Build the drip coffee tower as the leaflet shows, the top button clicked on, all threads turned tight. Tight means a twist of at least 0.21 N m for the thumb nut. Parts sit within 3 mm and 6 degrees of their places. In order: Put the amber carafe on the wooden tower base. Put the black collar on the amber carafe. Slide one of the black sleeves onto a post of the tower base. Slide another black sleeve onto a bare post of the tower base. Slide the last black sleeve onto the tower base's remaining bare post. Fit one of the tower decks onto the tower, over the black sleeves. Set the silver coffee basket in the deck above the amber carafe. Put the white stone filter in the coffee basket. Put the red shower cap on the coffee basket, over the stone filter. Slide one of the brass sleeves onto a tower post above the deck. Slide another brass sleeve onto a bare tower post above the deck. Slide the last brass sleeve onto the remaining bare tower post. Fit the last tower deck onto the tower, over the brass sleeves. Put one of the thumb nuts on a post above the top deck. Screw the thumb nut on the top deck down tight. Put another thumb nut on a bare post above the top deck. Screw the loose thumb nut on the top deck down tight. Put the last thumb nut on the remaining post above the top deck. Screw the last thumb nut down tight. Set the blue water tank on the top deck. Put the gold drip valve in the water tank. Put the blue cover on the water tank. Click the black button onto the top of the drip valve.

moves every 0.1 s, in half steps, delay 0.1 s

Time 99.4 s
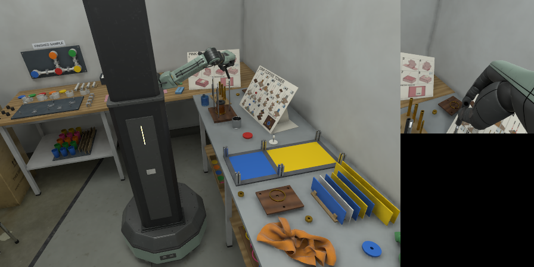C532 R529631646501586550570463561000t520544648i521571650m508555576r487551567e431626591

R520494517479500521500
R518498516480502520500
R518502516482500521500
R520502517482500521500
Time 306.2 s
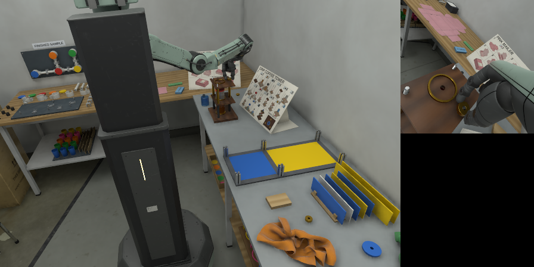C532 R535649652500600500449500586000t504541649i536568650m508554585r487550574e487598577

Rt510503499i495496498
Rt511503499i493496498
Rt512504498i492496497
Rt513505498i492495497
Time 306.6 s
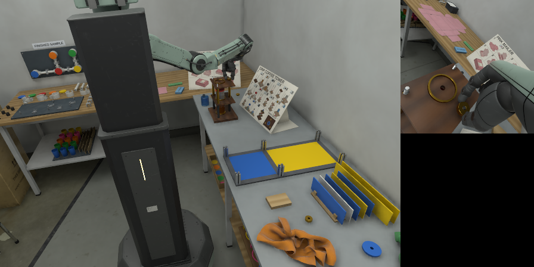C532 R535649652500600500449500586007t510537649i530572651m508554585r487550574e487598577

Rt512507498i492494497
Rt511508498
Ri497492498
Rt504498500i499503500
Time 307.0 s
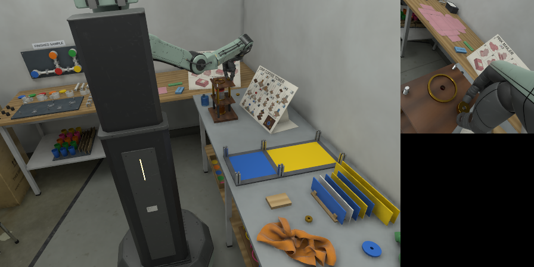C532 R535649652500600500449500586011t520534649i521575650m508554584r487550574e487598577

Rt502495500i499505500
R499500499t499495500i501505500
Rt492498500i507502500
Rt484503500i514497500
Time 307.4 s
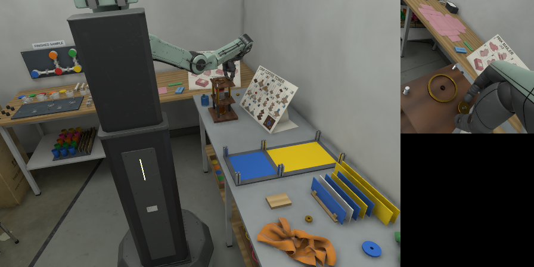C532 R535649652500600500449500586018t520529649i523580650m508554585r487550574e487599577

Rt481508500i516492500
Rt487510500i511491500
Rt496510499i503491499
Rt505510499i497491498
